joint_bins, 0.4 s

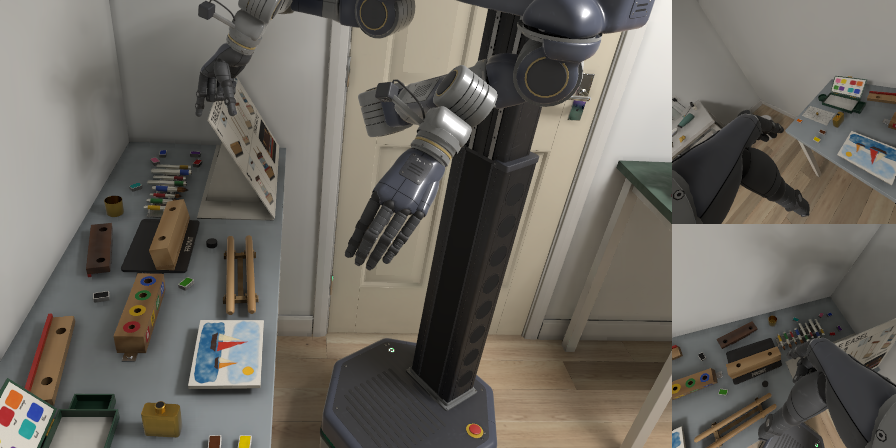R joints 67 88 -81 117 66 -97 133, 449 -284 327, 27 37 -89, 21 -92 -32, 72, tips 15 -12 123, 16 105 124, 6 44 74, -10 40 67, -22 39 60. L joints -57 64 79 130 -40 -87 -27, 446 230 324, 20 -20 -96, -87 -48 -8, 96, tips 15 12 123, 21 -106 124, 4 -106 125, -13 -107 122, -28 -104 102. Torso joints 694. Base. Camera 914 748 788, -51 -66 -54, -81 58 7

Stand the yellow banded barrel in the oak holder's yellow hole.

128 128 128 129 128 128 128 191 128 128 128 128 128 128 128 128 128 128 128 128 128 128 128 128 128 128 128 128 128 128 255 128 128 128 128 128 128 128 128 128 128 128 128 128 128 128 128 138 82 151
